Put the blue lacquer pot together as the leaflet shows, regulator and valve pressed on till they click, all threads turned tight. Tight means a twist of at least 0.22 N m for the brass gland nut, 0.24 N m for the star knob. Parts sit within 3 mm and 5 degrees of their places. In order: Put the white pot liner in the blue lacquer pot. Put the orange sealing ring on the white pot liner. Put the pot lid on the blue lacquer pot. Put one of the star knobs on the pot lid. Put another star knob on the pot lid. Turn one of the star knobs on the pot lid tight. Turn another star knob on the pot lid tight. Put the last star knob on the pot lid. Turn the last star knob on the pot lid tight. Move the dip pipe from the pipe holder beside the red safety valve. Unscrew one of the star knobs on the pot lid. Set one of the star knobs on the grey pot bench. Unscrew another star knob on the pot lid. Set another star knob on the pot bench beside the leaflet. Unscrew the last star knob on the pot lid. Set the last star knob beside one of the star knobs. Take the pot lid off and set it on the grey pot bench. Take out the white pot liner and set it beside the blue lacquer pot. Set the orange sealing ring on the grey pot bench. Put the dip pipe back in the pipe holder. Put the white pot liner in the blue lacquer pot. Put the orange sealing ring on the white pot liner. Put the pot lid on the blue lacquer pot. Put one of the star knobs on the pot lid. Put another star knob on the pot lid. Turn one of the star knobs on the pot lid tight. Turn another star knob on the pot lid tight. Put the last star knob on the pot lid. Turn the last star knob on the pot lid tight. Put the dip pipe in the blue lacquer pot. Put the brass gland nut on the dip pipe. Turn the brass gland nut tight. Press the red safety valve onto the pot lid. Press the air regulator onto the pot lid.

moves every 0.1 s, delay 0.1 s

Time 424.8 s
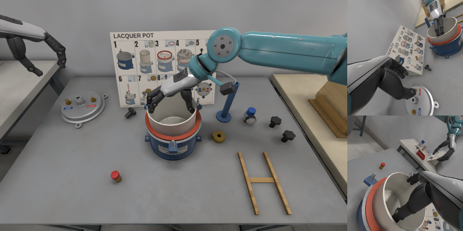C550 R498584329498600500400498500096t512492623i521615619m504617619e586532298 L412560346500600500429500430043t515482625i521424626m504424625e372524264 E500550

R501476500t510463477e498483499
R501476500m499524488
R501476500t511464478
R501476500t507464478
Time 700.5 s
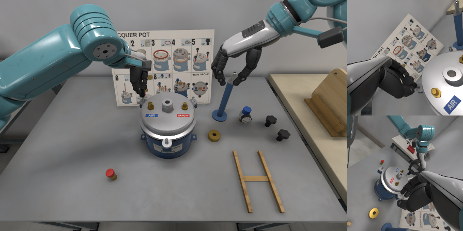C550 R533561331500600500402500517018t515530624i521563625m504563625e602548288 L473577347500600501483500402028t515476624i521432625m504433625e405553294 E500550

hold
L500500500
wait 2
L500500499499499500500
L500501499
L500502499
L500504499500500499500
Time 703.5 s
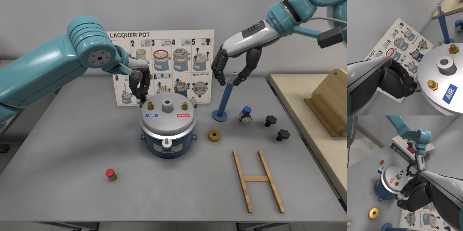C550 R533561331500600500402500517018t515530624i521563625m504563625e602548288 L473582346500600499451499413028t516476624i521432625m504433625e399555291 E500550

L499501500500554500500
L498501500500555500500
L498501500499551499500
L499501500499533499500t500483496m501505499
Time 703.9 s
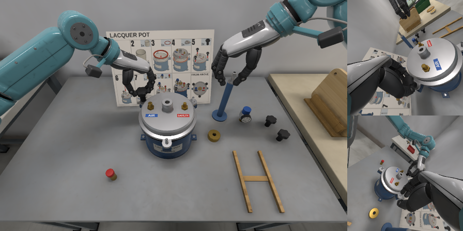C550 R533561331500600500402500517018t515530624i521563625m504563625e602548288 L472582346500600499404500473028t516475624i521431625m504433625e404554293 E500550

L499501500500513500500
hold
hold
R506504502500501500500t500497500i500503500m500503500
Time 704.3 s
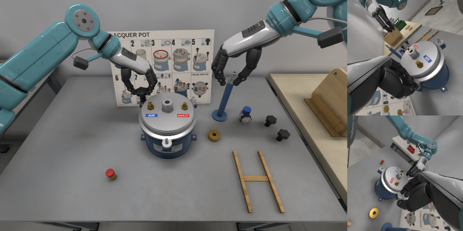C550 R533561331500600500402500517018t515530624i521563625m504563625e602548288 L472582346500600499400500492028t516475624i521431625m504433626e406554295 E500550

R514510504500502500500t500492500i500509500m500508500
R525516506500504500500t500487500i500514500m500513500
R533521508500506500500t501486500i500514500m500514500
R539525509500507500500
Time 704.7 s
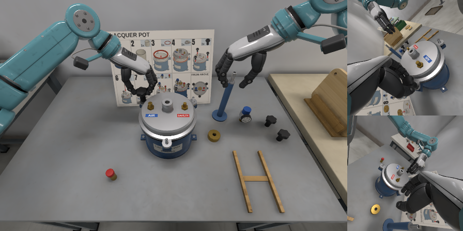C550 R541566333500600500402500521037t515521624i521573626m504573625e608551283 L472582346500600499400500492028t516475624i521431625m504433626e406554295 E500550

R541527510500507500500
R542527511500507500500
R542527511500507500500t500499500 Lt499483496
R542527510500507499500
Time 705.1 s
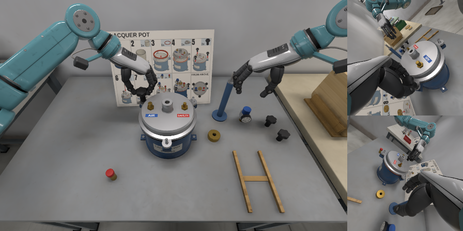C550 R561578338499600500406499533051t515514624i521580625m504580625e615555274 L472582346500600499400500492028t516475624i521431625m504433626e406554295 E500550

R542527510500507499500
R542527510500507500500
R541527510500507500500
R541527510500507499500e505502491
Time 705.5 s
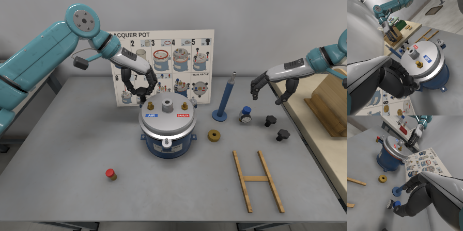C550 R576589342499600500409499541052t515513624i521580625m504580625e619557268 L472582346500600499400500492028t515475624i521431625m504433626e406554295 E500550

R539526510500506499500e503501494
R531525508500505499500
R521523505500504499500
R511522503
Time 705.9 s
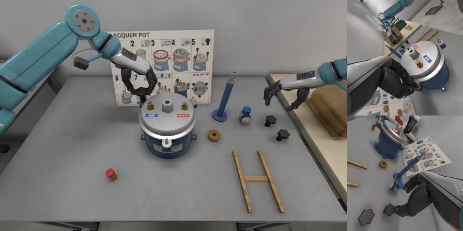C550 R591600345500600499413500548052t515513624i521580625m504580625e619558267 L472582346500600499400500492028t515475624i521431625m504433626e406554295 E500550

R506521502501501500500
R502519502
R501516501
R500510500
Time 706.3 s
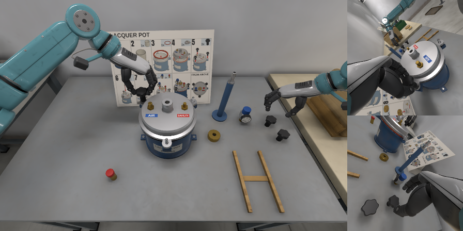C550 R593609346500600500413499550052t515513624i521580625m504580625e618561266 L472582346500600499400500492028t515475624i521431625m504433626e406554295 E500550

hold
hold
hold
hold
R499505500t500505500i500496500m500495500
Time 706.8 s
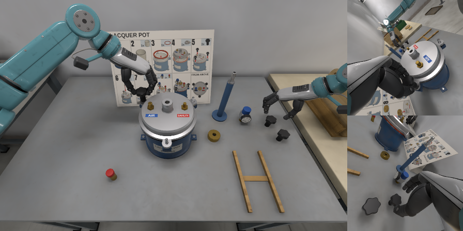C550 R593610346500600500413500550052t515513624i521580625m504580625e618562266 L472582346500600499400500492028t515475624i521431625m504433626e406554295 E500550

R499510501t500506500i500497500m500498500
R499514501499500499500t500502500
R500514501t500503500i500497500m500499500
R499514500t500510499i500493499m500496499
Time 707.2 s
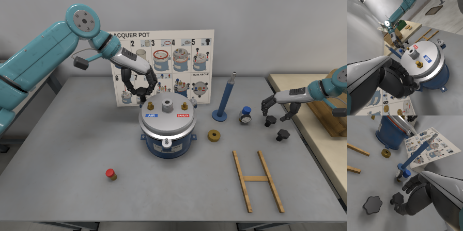C550 R593616346501600500413501550043t515518624i521576625m504577625e617564267 L472582346500600499400500492028t515475624i521431625m504433626e406554295 E500550

R499512500t500502500i500498500m500499500
R499507500t500498500i500501500m500499500
hold
R500500500
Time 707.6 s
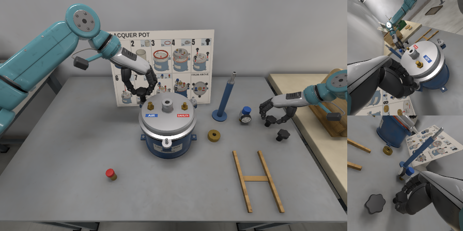C550 R593618346501600500413501550041t515519624i521575625m504575625e616565267 L472582346500600499400500492028t515475624i521431625m504433626e406554295 E500550

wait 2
Rt500505500i500495500m500496500
hold
Ri500495500m500495500
Rt500504500i500495500m500495500
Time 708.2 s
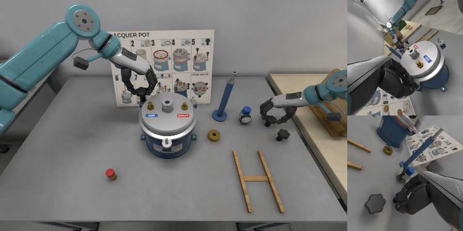C550 R593618346501600500413501550033t515522624i521570625m504571625e616565267 L472582346500600499400500492028t515475624i521431625m504433626e406554295 E500550

Rt499500500i501500500
Rt500499500m500495500
Rt500503500i500497500m500499500
Rt501510498i499493499m500499499
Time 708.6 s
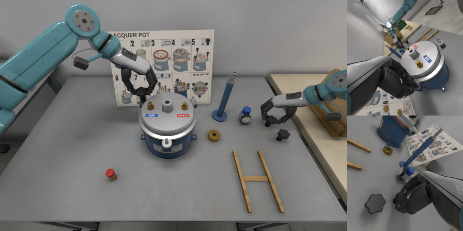C550 R593618346501600500413501550032t515521624i521570625m504568625e616565267 L472582346500600499400500492028t515475624i521431625m504433626e406554295 E500550

Rt501512498i499493499m500499499
Rt500509498
R500496500t500510498i500493498m500497499
R499488500t501511498i500492498
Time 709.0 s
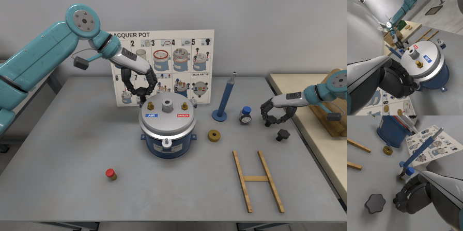C550 R593618346501600500413501550030t515524624i521568626m504569625e616565267 L472582346500600499400500492028t515475624i521431625m504433626e406554295 E500550

R497479499
R492473496t501512497m500496499
R483473491500501500500 Lt501483496m501507498
R471474484500502500500i500492498e512489487
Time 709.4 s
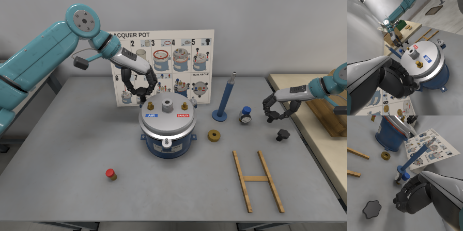C550 R590607344501600500414501550029t515524624i521568625m504568625e619561265 L472582346500600499400500492028t515475624i521431625m504433626e406554295 E500550

R462477479500503501500t502513497i499491498e512489486
R459478477500503501500t502515496i499490497m500495498
R457479477t502516496i499489497 L499501500
R456478479500502501500
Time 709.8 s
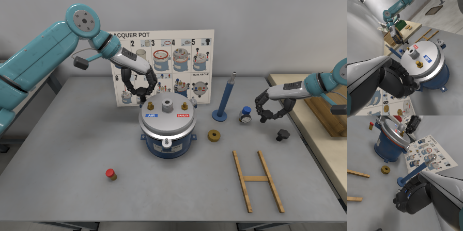C550 R571597334501600500416501554029t515524624i521568625m504568625e623558260 L472582346500600499400500492028t516475624i521431625m505433626e406554295 E500550

R455477484500503501500
R454476489500503501500
R452476495499503500500
R452476501499503500500
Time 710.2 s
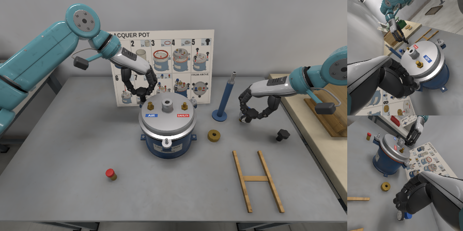C550 R551587330501600500418501558029t515524624i521568625m504568625e620558266 L472582346500600499400500492028t516475624i521431625m505433626e406554295 E500550

R453476508500503501500
R454477514500503501500
R455477520500503501500
R456478523500503500500
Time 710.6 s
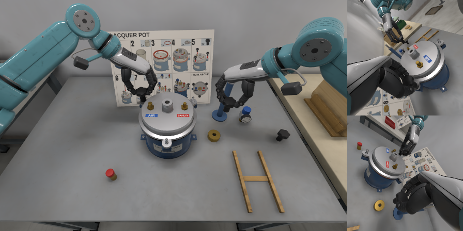C550 R534578335500600499421500561029t515524624i521568625m504568625e607558282 L472582346500600499400500492028t516475624i521431625m505433626e406554295 E500550

R458479523501502500500e463487533
R460481522501502500500
R467490519
R477503514501502501500
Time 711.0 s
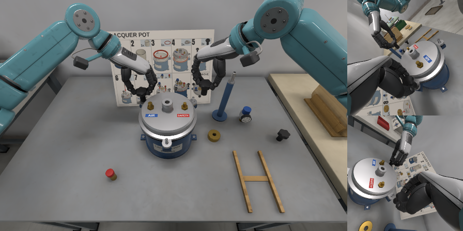C550 R517571345500600499422501563029t515524624i521568625m504568625e591553294 L472582346500600499400500492028t516475624i521431625m505433626e406554295 E500550

R487512508
R494516503
R497514501500500500500
R500508500
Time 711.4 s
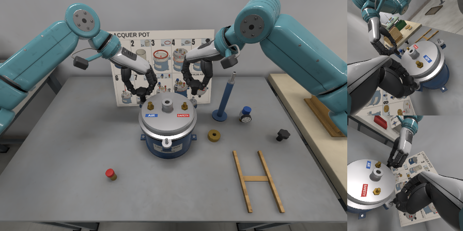C550 R514577346500600500423500564029t515524624i521568625m504568625e589555295 L472582346500600499400500492028t516475624i521431625m505433626e406554295 E500550

hold
R500500500
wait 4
R499500500
R498501499500500499500
R498502498
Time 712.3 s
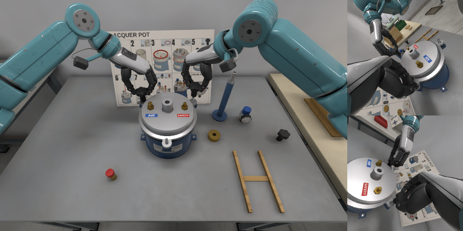C550 R514577346500600500423500564029t515524624i521568625m504568625e588556295 L472582346500600499400500492028t516475624i521431625m505433626e406554295 E500550

R499503498
R500505500
R500505500
R499505500
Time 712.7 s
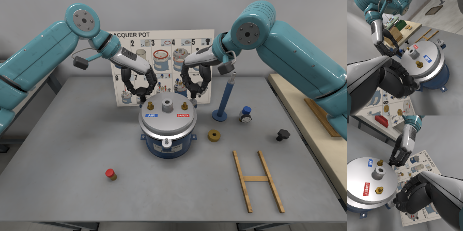C550 R514579346501600500423500564029t515524624i521568625m504568625e589556294 L472582346500600499400500492028t516475624i521431625m505433626e406554295 E500550

R499505500
R500505500
R500505500
R500505500t500516496m501496499
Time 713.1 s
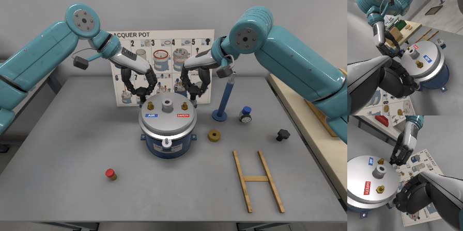C550 R514581346500600500423500564029t515524624i521568625m504568625e589558294 L472582346500600499400500492028t516475624i521431625m505433626e406554295 E500550

R500505500
R500504500
R499502500 Lt502483496m500507497
R500500500 L500500500
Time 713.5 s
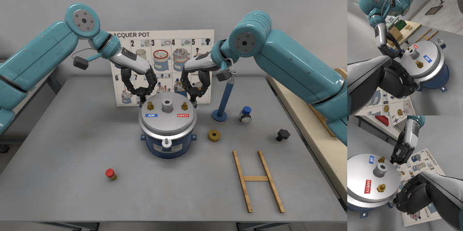C550 R514582346500600500423500564029t514524624i521568625m504568625e589558293 L472582346500600499400500492028t516475624i521432625m505433625e406554295 E500550

R499500500
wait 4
R499500501500507500500t502516496
R499500501500517500500
R499501501500533500500 L499500500
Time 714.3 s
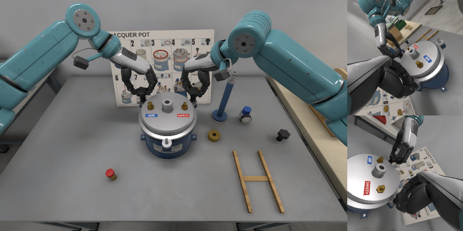C550 R514582346501600500431501572029t514524624i521568625m504568625e589558294 L472582346500600499400500492028t516475624i521432625m505433625e406554295 E500550

R498501502500547500500
R498500502500553500500
R499500503500555500500
R499501503501555500500t504517496e460496513
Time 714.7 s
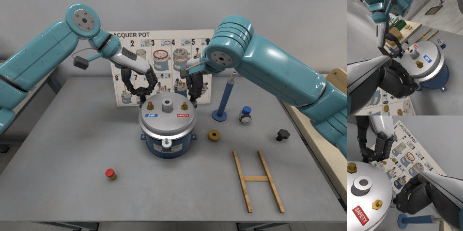C550 R514582346500600499495501600029t513524624i521567625m504568625e579559297 L472582346500600499400500492028t516475624i521432625m505433625e406554295 E500550

R499501502501552499500e463484513
R500500502501534499500
Rt506517496i500491498m500496499
hold
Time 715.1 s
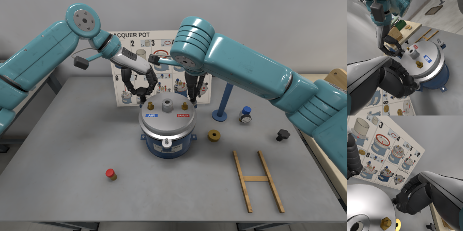C550 R514582347500600499543500590029t513524624i521567625m504568625e569555301 L472582346500600499400500492028t516475624i521432625m505433625e406554295 E500550

hold
R499501502t504513497i499493498m500497499e502495501 L499501500t501487497i499510498m500505498
Rt501504499i500498499m500499499e503493501 Lt500496499i500503499m500502499
Rt500499500i500501500m500501500 Lt500501500i500499500m500499500
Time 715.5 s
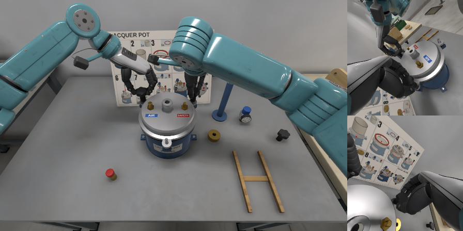C550 R514582347500600500543500590029t513523624i521567625m504568625e569553301 L472582346500600499400500492029t516476624i521431626m505432625e406554295 E500550

R499500502500499500500t500499500i500502500m500502500 L500500500500499500500t500501500i500499500m500499500
R500500502500493500500t501499500i500502500m500502500 L501500501500492500500t500502500i500499500m500498500
R501500502500486500500t501498500i500503500m500503500 L502500501500485500500t500502500i500498500m500498500
R502500503500483500500t501496500i500507500m500506500 L503500501500481500500t500506500i500495500m500494500
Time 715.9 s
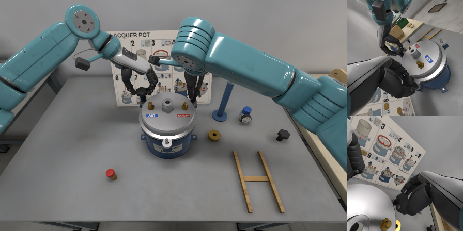C550 R514582347501600499533500594035t513519624i521569625m504570625e572553301 L473582346500600499402500481034t515478625i521429626m505430625e404554294 E500550

R502500503500482500500t501490500i500512500m500511500 L504500501500480500500t500511500i500490500m500489500
R501500503500482501500t501483499i500516500m500515500 L503500502501480500500t500518499i500486500m500485500
R500500503500482501500t501478499i500518501m500518501 L503500503501480499500t500518500i500483500m500483500
R499500503500482500500t501481499i500518500m500518500e515497497 L502500503500481499500t500516500i500482500m500483500
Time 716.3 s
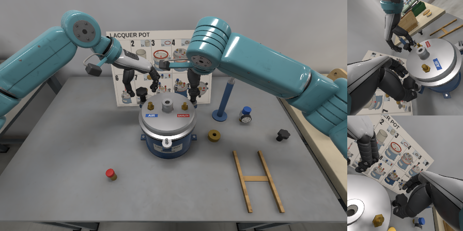C550 R514582349500600500504500600075t515499624i521589626m504589625e578553299 L474582347501600500413500451071t515498625i521411626m504412626e401555292 E500550

R499500503500482500500t500491500i500513500m500513500 L502500503500481500500t500511500i500487500m500486500
R499500503500482500500t500498501 L501500503500480500500
R499500503500482501500 L501499503500480500500
R498501502500482501500 L501500504500481500500
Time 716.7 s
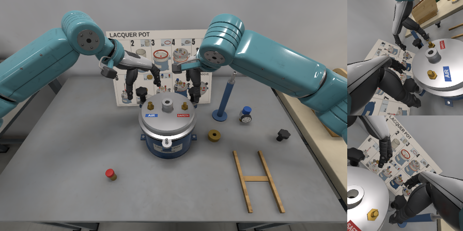C550 R513582350500600500481500598091t515494624i521599626m504599625e583553298 L475582348500600500428500430090t515506624i522401626m504401626e401555292 E500550

R498500502500482500500 L501500504500481500500
R497500502500482500500 L500500504500480500500
R497500502500482500500 L499500504500480500500e504496503
R496501502500483501500 L499500504500481500500
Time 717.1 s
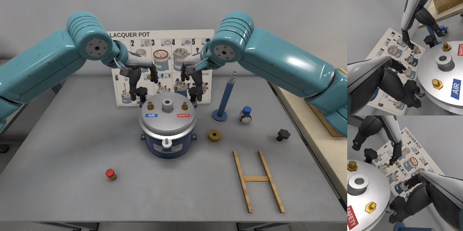C550 R512582350501600500456501590090t515494625i521599626m504599625e586553296 L475582350501600500451500413090t515506624i522401626m504401626e402555293 E500550

R496500502500483501500 L499500504500481500500
R496500501500482500500 L498501504500481500500
R496500500500482500500 L497500504500480501500
R495500500500482500500 L497500504500480501500
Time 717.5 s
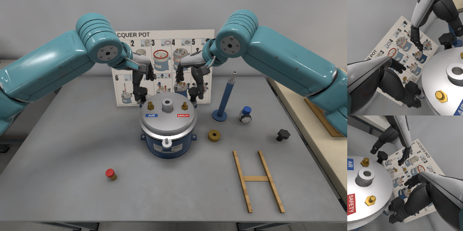C550 R510582351500600500434500575090t515494625i521599626m504599625e586553296 L474582352501600500478500403090t515506624i522401626m504401626e406554294 E500550

R495501500500483500500 L497500504500481500500
R497500500500489501500 L496500503500481500500
R499500500 L495500503500482501500
R499500502500500500500 L497500504500488501500
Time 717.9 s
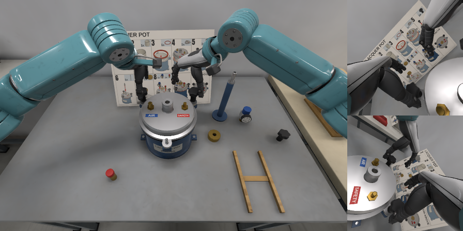C550 R509582351500600500423500563091t516493624i521599626m504599625e585553297 L472582353500600500505500400091t515506624i522401626m504401626e410554296 E500550

R495501502t499502500 L498500506
R488500499 L491500508
R481500497 L485500511t501496501
R477500502t502507501e484495507 L485500518t500492502
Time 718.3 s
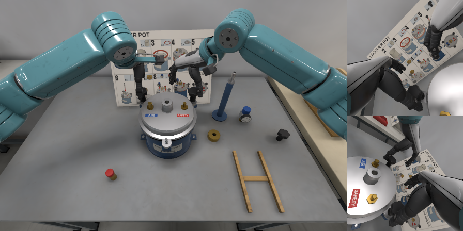C550 R504582350500600500423500564096t515486622i521599626m504599625e582553298 L468582357500600499510499400096t515515622i522401626m504401626e409554297 E500550

R479500511t502511503 L492500523t499488503
R489500521t499513503 L505500524t502485504
R501501524t495511502 L517501518t506485504
R514501520t491509501 L523501505t508490503e517496506
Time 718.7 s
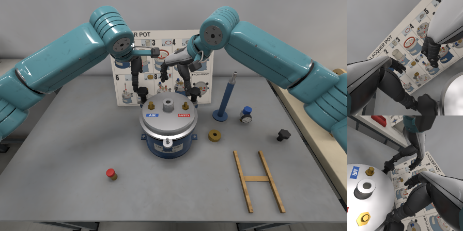C550 R501582357500600499423500564084t519500625i521599626m504599625e576551300 L471582364500600499509499400084t513500625i522401626m504401626e414553298 E500550

R521501512t491502500 L523500494t508497501
R521500499t495497500 L514499485t502503500
R517500489t497494499 L505501480t500507499
R509500482t500493499 L493501480t497509498
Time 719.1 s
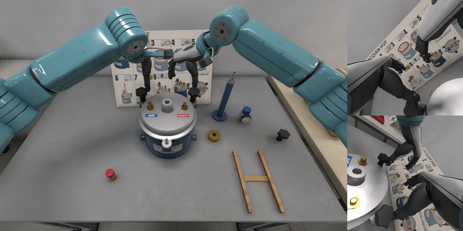C550 R508583356500600500423500564082t510502625i521599626m504599625e581552298 L476582358500600500510500400082t521498626i522401626m504401626e416553298 E500550

R500500478t503491499 L484500484t495510498
R488500480t506491499 L478500494t491510497
R478500487t509494500 L475500506t488507498
R475501500t511500501 L480501517t487499499
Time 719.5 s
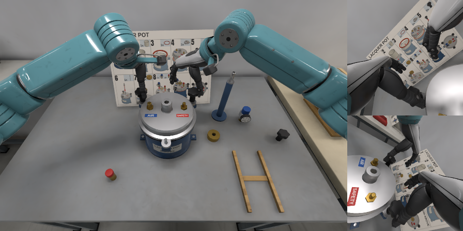C550 R505583351500600500423500563096t510486622i521599626m504599625e582553298 L469583356500600500510500400096t520516622i522401626m504401626e410555297 E500550

R478500511t509507502 L490501523t488492501
R488500520t504512503 L504501523t494487503
R500501523t498513503 L516501517t501490503
R512501520t494510502 L522500505t505492503
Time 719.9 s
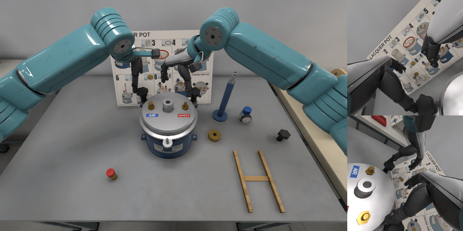C550 R500582357500600499423500564089t529495624i521599626m504599625e576552300 L471583364500600499509499400088t503504623i522401626m504401626e414553298 E500550

R521502513t490508502 L523500495t508495502e512498504
R524502502t490500500 L518501485t513501501e503500501
R522502489t488494499 L509501478t514508500
R512502480t490487498 L496501477t511515499
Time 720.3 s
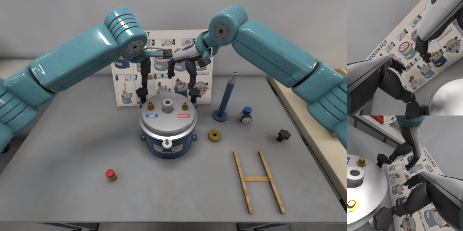C550 R508583356500600500423500564078t512506626i521599626m504599625e580552298 L476582358500600500509500400074t520490626i522401626m504401626e416553298 E500550

R500501476t495484498 L485503481t505522498
R487500480t501487498 L477502493t497519497
R479500488t506492499e493498503 L476501505t494513497
R476500499t509498500 L482501516t492505499
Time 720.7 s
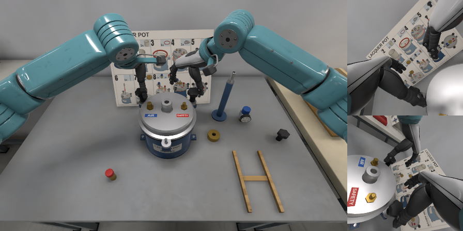C550 R505583351500600500423500564096t505485621i521599626m504599625e582553298 L469583356500600500510500400096t526517621i522401626m504401626e410554297 E500550

R478499510t511505503 L490501523t491496501
R486499520t507511504 L502500524t491488504
R498501525t500513504 L512501520t492478507
R512501521t494514503 L521501509t499475510
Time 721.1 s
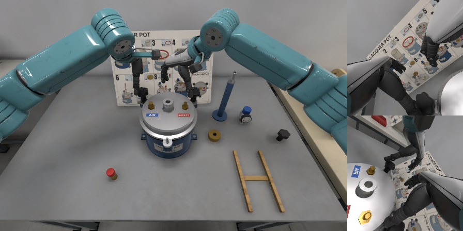C550 R500583356500600499423500564096t528488623i521599626m504599625e576552301 L469583363500600499509499400096t503525615i522401626m504401626e414553298 E500550

R522502515t489512503 L524501498t509476509
R526503504t485505501 L520504488t516480507
R523503492t486495499 L513505481501499499500t522490506e497504498
R513502482t489487498 L502506479t528496504
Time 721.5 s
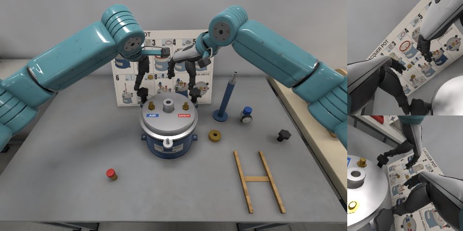C550 R508583358500600500423500564074t513510626i521599626m504599625e581552298 L474581360499600499508499400082t488497620i522401626m504401626e416553299 E500550

R502502477t496483497 L493507483t531504502
R489501480t503484497 L488508492t535511502
R480500487t508489498 L486508501t532513502
R476500498t512496500 L491507512t534510500
